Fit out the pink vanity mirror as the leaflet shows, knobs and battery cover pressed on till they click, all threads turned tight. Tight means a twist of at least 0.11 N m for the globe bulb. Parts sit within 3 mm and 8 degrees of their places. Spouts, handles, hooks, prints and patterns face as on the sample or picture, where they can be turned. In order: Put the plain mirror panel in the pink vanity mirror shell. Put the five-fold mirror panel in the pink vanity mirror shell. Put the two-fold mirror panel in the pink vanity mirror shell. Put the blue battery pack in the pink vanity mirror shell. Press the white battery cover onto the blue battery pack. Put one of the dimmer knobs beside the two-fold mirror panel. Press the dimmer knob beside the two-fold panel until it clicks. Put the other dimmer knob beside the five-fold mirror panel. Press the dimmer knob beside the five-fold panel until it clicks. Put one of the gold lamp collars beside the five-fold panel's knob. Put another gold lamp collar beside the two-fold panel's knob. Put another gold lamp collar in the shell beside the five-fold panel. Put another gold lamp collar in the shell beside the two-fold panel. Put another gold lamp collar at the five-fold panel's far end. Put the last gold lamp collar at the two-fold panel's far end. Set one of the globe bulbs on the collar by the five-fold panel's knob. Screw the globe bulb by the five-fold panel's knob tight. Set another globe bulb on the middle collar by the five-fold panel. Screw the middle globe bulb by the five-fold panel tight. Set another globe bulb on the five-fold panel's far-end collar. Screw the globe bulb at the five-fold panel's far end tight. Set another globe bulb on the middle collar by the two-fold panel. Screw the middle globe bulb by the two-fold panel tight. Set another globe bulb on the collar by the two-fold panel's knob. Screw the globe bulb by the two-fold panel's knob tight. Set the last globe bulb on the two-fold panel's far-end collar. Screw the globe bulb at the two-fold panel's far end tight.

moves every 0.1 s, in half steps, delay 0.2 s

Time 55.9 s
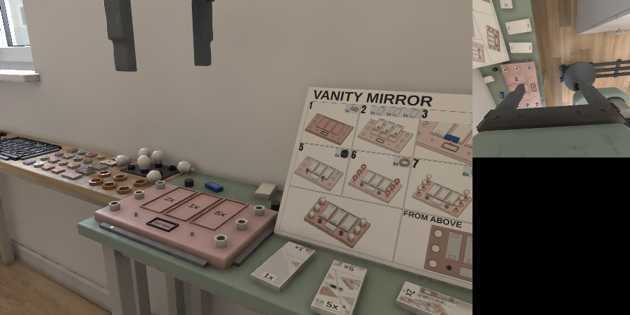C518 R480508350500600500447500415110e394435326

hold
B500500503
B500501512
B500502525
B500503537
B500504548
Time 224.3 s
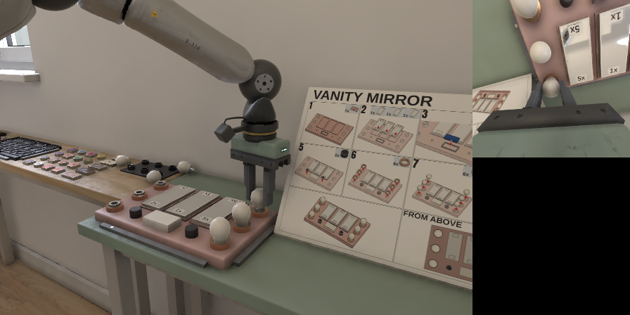C518 R508576410500600500426500567034e430476392

hold
R500500500500494500500
R500500500500464500500
R500500500500432500500
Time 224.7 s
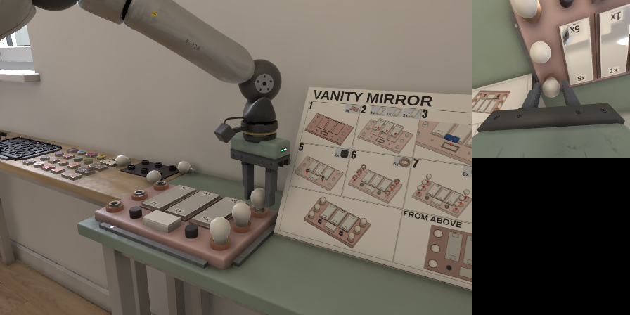C518 R508576410500600500425500566043e430476392

R500500500500410500500
R500500500500396500500
R502500500500392500500
R502500500500392500500
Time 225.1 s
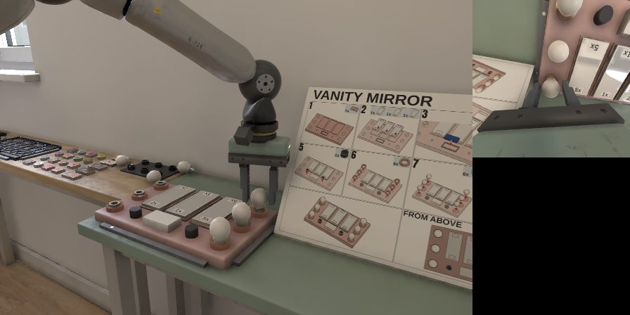C518 R508576410500600500400500508043e432474387

R500500500500392500500
R500500500500392500500
R500500502500392500500e513496480
R500500500500390500500
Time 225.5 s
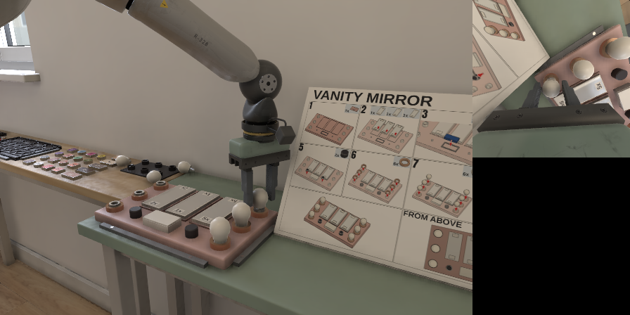C518 R508576410500600500427500432043e436472380

R498500500500390500500
R500500498500392500500
R500500500500392500500
R500500500500392500500
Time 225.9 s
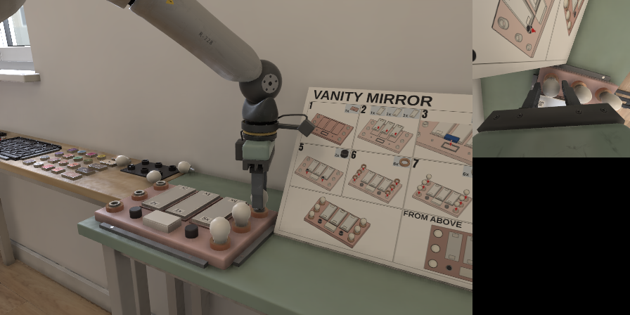C518 R508576410500600500501500400043e439471375

R500500500500392500500
R500498500500392500500
R500500500500392500500
R500500500500392500500
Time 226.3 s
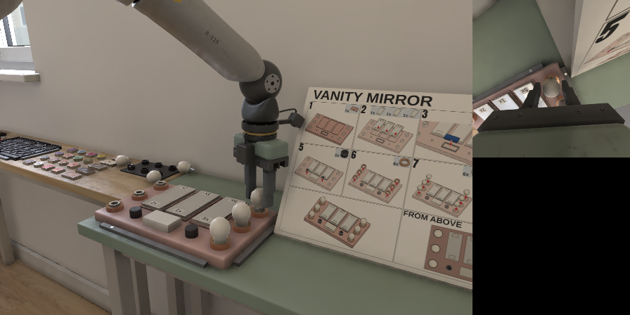C518 R508576410500600500574500433043e443471368

R500500500500390500500
R500500500500392500500
R500502500500392500500
R500500500500394500500
